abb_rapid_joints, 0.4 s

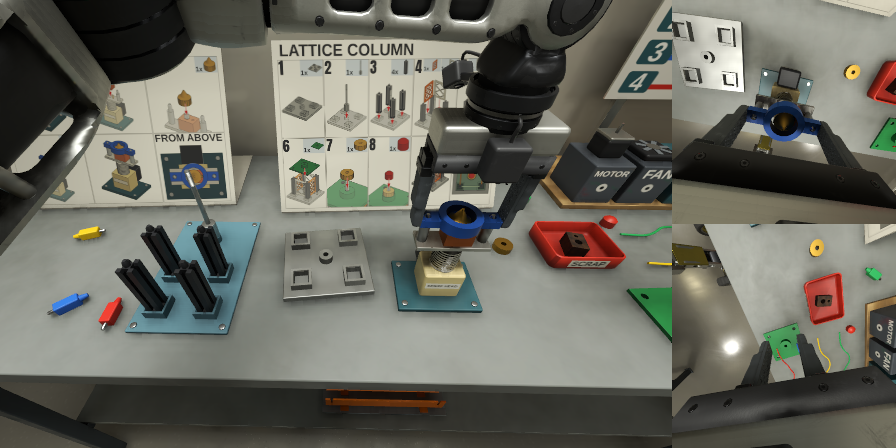R joints 137 68 -120 101 -71 100 119, 397 -364 195, 0 0 -100, 100 4 0, 36. L joints 113 -6 -99 74 115 -86 83, 402 -108 149, 0 0 -100, 10 -100 0, 95. Torso joints 366. Base. Head 7 43. Camera 122 10 384, 72 9 -69, 12 -99 0
T_ROB_R: MoveAbsJ [136.6,68.0,-120.0,101.4,-71.3,100.4,118.5], vmax, fine, tool0;
T_ROB_R: g_MoveTo 35.7;
T_ROB_L: MoveAbsJ [112.7,-6.5,-99.1,73.8,114.9,-85.7,83.1], vmax, fine, tool0;
T_ROB_L: g_MoveTo 94.7;
Set_torso [365.9];
Set_base [0.0,0.0,0.0];
Set_head [6.8,43.5];

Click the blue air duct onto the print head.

T_ROB_R: MoveAbsJ [136.7,68.0,-120.0,101.4,-71.3,100.4,118.5], vmax, fine, tool0;
T_ROB_L: MoveAbsJ [112.9,-6.4,-98.8,73.8,115.0,-86.1,83.1], vmax, fine, tool0;
T_ROB_L: g_MoveTo 109.7;
